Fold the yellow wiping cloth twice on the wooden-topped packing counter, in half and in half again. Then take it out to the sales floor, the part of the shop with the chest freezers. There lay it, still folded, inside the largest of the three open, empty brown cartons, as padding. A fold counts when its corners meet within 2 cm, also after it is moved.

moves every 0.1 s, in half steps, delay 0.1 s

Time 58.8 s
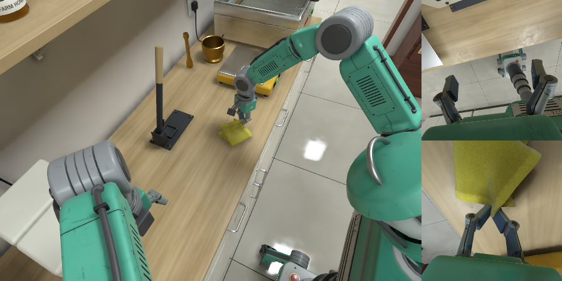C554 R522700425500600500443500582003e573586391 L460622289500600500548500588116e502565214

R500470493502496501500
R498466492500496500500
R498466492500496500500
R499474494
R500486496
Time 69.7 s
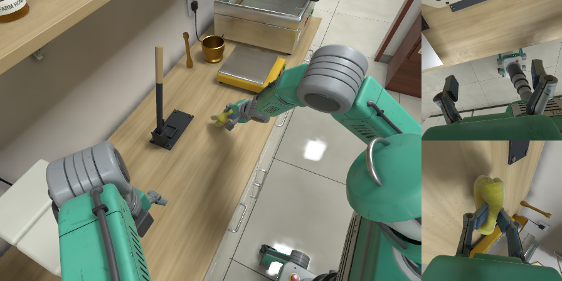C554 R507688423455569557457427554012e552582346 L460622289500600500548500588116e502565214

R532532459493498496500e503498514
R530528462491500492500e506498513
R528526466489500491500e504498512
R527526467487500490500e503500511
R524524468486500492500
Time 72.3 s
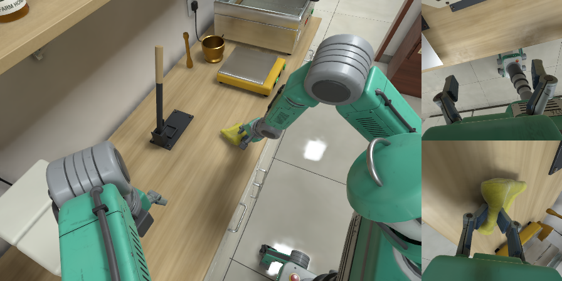C554 R520701407464582546450442564018e555579349 L460622289500600500548500588116e502565215

R502492497500500500500
R505490496
R507480493
R508470491498500499507
R508464495491500492500
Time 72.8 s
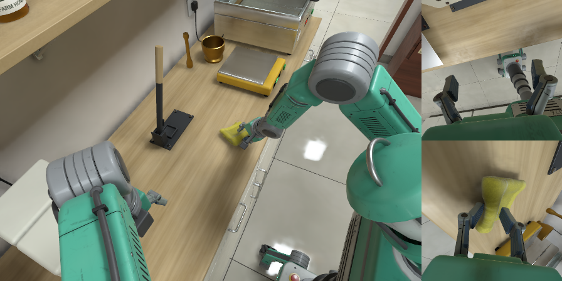C554 R521698406464582545450442564032e557577348 L460622289500600500548500588116e502565215

R505464503481500486510
R499472513470500477500
R495484520461500471510
R491488525459500468500
R493490526459500468505
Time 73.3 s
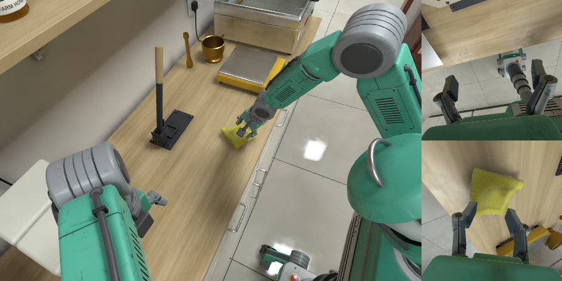C554 R521691407479594527442465574059e569570361 L460622288500600500548500588116e502565215

R496492521465500474500
R498494515472500480500
R499494506486500489500
hold
R503496495500500500500
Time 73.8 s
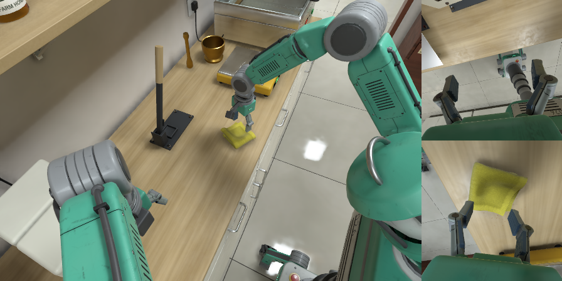C554 R519690413500600500438500579064e572577379 L460622289500600500548500588116e502565214

R502496497
R500498500500502500497
R498500503499514497500
R496502510500530496491
R495504516500548493500
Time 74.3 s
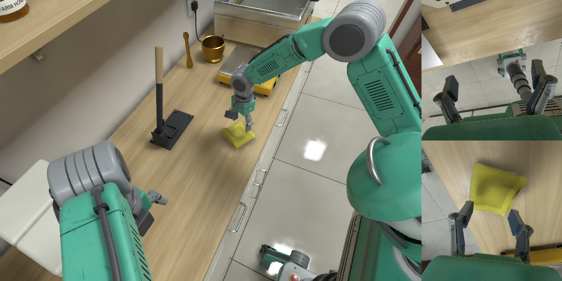C554 R519690413501600500441501581064e571578378 L460622289500600500548500588116e502565214

R495508520500562493493
R494508522500566493500e455534489
R492508521499566490494
R492508521499566490500
R494508522501568491494
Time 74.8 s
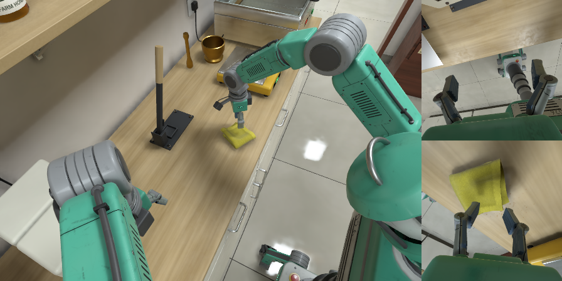C554 R517692419508600497492504600043e561584375 L460622289500600500548500588116e502565214

R494508522500566493500
R494508522498566492494
R493508524499566490500
R493508524501564491497
R494506517500554493500
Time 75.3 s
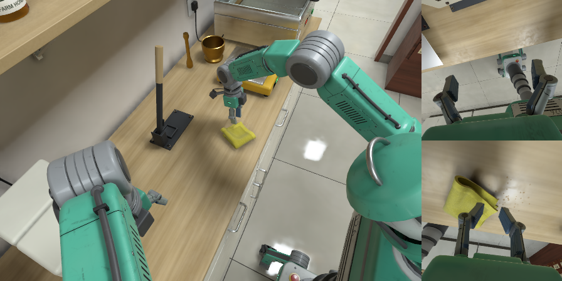C554 R514695425512599489552503585031e554594377 L460622289500600500548500588116e502565214

R497504512500540496500
R499500506501522498500
hold
hold
hold
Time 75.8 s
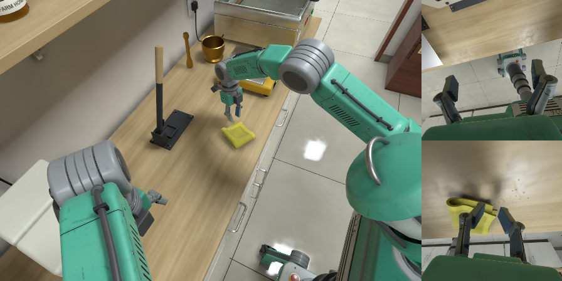C554 R513697428512598485576500565027e552599379 L460622289500600500548500588116e502565214

hold
hold
R502496497
hold
R502496497
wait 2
R502502497
R503508495
R503516495
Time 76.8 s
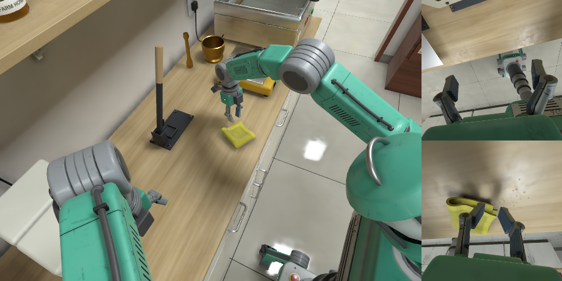C554 R513698428512598486575500566027e552599379 L460622289500600500548500588116e502565214

R505520496
R505522496500502500500
R505520496
R503516495
R502510497
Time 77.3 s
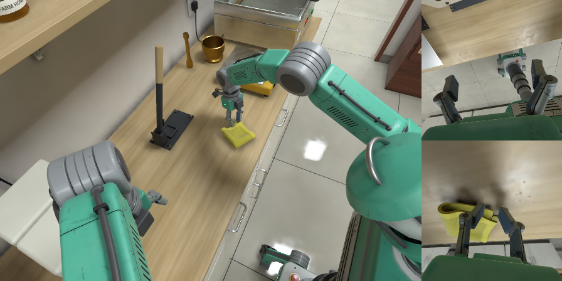C554 R514704427512598485576500565027e551602379 L460622289500600500548500588116e502565214

R502504497
hold
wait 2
R501496498500500500491
R498496496
R497498493500500500482
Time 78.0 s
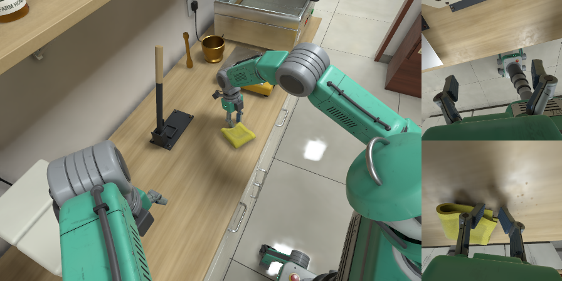C554 R514705427512598485576500565027e550603380 L460622289500600500548500588116e502565214

R495498492
R497496493500500500495
R497498493
R497500493
R497504493
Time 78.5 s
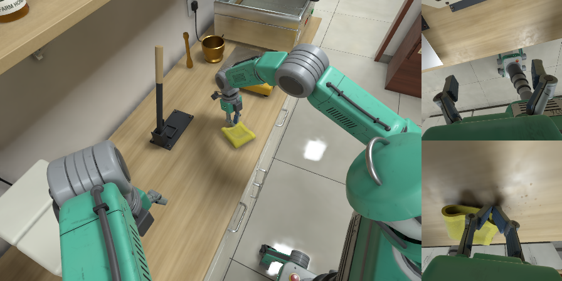C554 R513705426513598485576500565003e550603379 L460622289500600500548500588116e502565214

R499504494
R500504496500500500490
R500506496
hold
hold
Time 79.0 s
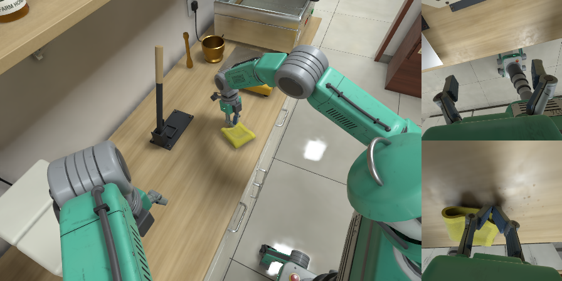C554 R512706425512598486576500565003e549603379 L460622289500600500548500588116e502565214

R502492497
R504484493
R505470491
R508458491502498501500
R511450490503498502500
R514448490505500503500
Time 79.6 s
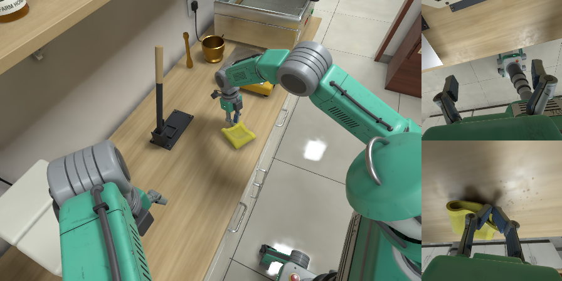C554 R513701424512598486576500565003e551599377 L460622289500600500548500588116e502565214

R518452485507502504500
R523456479507502507500
R528466473511504509500
R532474471514506511500
R531482472513506510500
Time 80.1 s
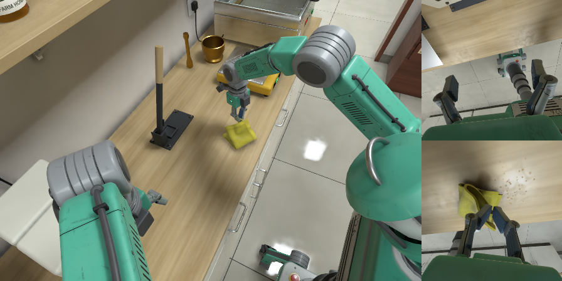C554 R518690420506600492577500564003e557585369 L460622289500600500548500588116e502565214

R523488479509504508500
R512494488505502503500
R505496496
hold
hold
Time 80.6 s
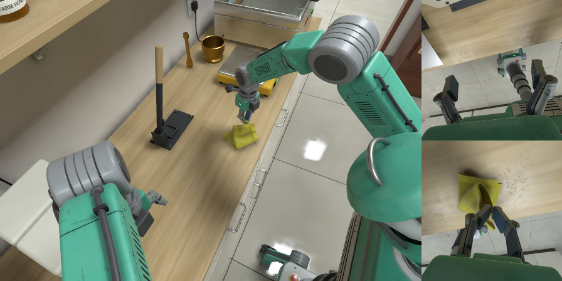C554 R523688416501600500579500562003e561578363 L460622289500600500548500588116e502565214

R499502506493502503500
R492508516488504504500
R486514527480504506500
R484518530475504506500
R488522528473504509500
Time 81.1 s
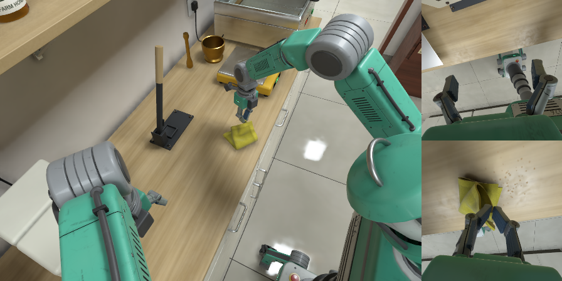C554 R521690419498600491580507560003e561581371 L460622289500600500548500588116e502565214

R492524521473502509500
R496524514475500510500
R496526510475500510500
R496524507478498512500
R498522503480498513500e511544547
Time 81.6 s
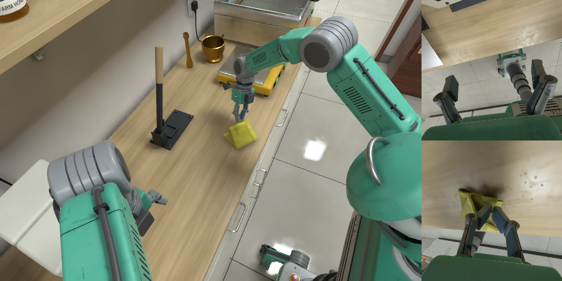C554 R518697424491594467579527555003e565592390 L460622289500600500548500588116e502565214

R500516500485498512500
R500512500489498510500
hold
R502500497497500501500
R500496496
